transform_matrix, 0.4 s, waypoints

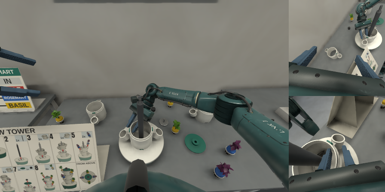R 430 43 146, -50 54 -68, 71 70 3, 30. L 425 322 444, 57 -48 -67, -82 -38 -42, 110. Base. Camera 114 -4 624, 75 -4 -66, -5 -100 0
right matrix: -0.494 0.711 -0.501 0.430 0.465 0.702 0.539 0.043 0.735 0.033 -0.677 0.146; gripper: 0.030
left matrix: 0.050 -0.821 0.568 0.425 -0.787 -0.383 -0.484 0.322 0.615 -0.423 -0.666 0.444; gripper: 0.110
base: 0.000 0.000 0.000

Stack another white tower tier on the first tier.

right matrix: -0.494 0.708 -0.505 0.439 0.463 0.705 0.537 0.034 0.736 0.031 -0.676 0.164
left matrix: 0.050 -0.821 0.568 0.425 -0.787 -0.383 -0.484 0.322 0.615 -0.423 -0.665 0.444
